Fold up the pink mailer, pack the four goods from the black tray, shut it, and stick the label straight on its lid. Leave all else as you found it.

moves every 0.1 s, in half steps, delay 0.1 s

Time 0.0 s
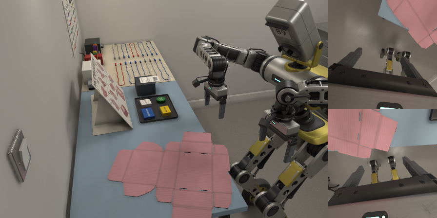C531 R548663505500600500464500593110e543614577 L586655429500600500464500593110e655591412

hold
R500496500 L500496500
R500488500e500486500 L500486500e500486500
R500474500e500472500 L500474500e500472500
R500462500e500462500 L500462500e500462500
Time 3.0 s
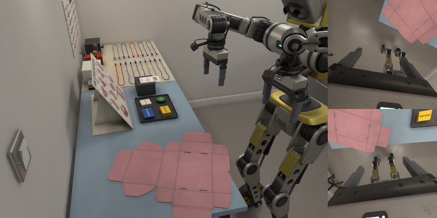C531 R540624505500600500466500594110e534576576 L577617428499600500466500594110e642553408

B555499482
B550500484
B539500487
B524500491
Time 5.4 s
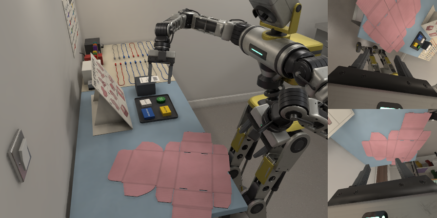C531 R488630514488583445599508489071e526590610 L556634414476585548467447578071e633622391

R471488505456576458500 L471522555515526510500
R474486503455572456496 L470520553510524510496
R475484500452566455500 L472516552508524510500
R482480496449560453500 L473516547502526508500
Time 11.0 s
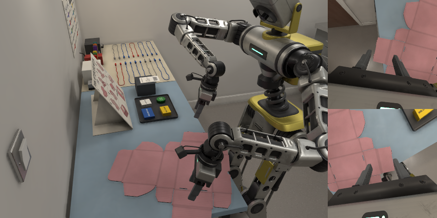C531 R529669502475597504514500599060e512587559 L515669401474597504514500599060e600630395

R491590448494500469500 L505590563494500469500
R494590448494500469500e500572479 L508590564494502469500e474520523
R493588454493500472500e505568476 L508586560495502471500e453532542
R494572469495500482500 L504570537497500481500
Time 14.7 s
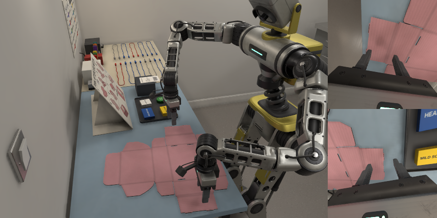C531 R505690527502600494474506596060e516599591 L526690415499600506491494599060e598639401

R546524472500514500500 L483524466500516500500
R517536490 L494536490
R503536501 L500536500
R498526501 L500526500
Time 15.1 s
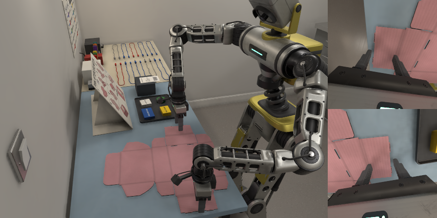C531 R511696524501600494481506598060e515602588 L524696410500600506498494600060e596640402

R499512498 L500514500
R500504500
hold
hold
R501502493 L499504507
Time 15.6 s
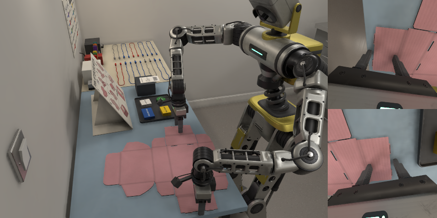C531 R511698524501600494480506598060e515604587 L524698410499600506498494600060e596641403

R501502486 L499502514
R502500483 L498502517
R501500486 L498502513
hold
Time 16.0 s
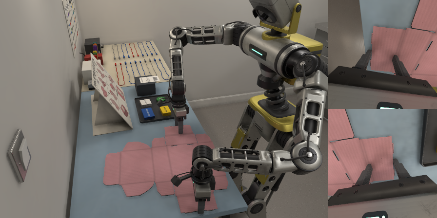C531 R511698522501600495481505598061e514604586 L523698412500600505498495600061e595641403

R501498493 L499498507
R501494493 L500494509
R501490493 L499490510
R501486493 L499488510
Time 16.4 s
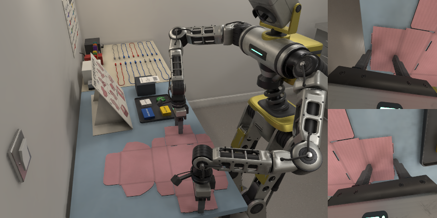C531 R511698522501600495481505598061e514604585 L523697412500600505497495600061e596641403

R501484490497500502500e498484497 L498486508
R501484490496500509500e498482497 L499486510502500508500
R500482488495500516500e500490504 L497484511503500517500
R502484487493500524500e501496506 L498486513503500526500
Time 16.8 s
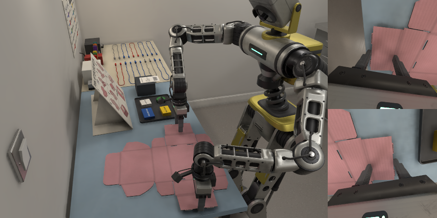C531 R511694521495600495481504598061e514601586 L523694412494600504497495600061e598640402

R502484487491502533500e501498506 L499486514502498533500
R499484487490506535500e501506497 L497488515503494537500
R497484483492510534500e498510488 L496488518502490536500
R498482476495512524500 L493482524499488523500
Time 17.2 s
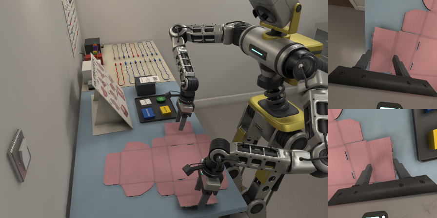C531 R511691520470595492485504599061e514602585 L523691413469595502493496600061e610640399

R501478470500512509500 L494480531498488508500
R501476461503508501500 L493480541498490501500
R503476452503504501500 L494482547497494499500
R503480452500502500500 L494482547
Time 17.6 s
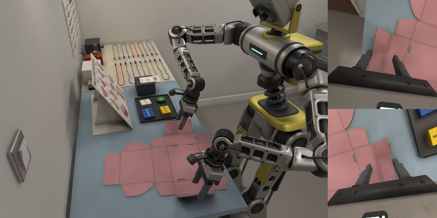C531 R511687515466594497492500600061e513601579 L522687418466594495486500599061e610640400

R504482454 L496482546
R504490457 L495490544
R504498461500500500500e497498465 L496498539
R502500478501500497500 L498502522501500497500
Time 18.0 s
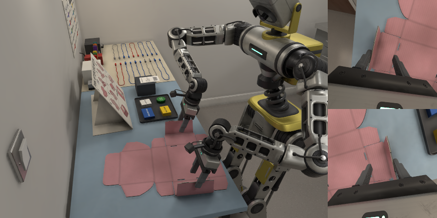C531 R512684506466594498493500600060e512601571 L521684427466594495485500599060e605643402

R499498498499500494500 L499500503502502495500
R498496529497496481500 L503496473507504480500
R497492557495492466500 L508492445511508466500
R496494566496490459500 L510492435513510461500
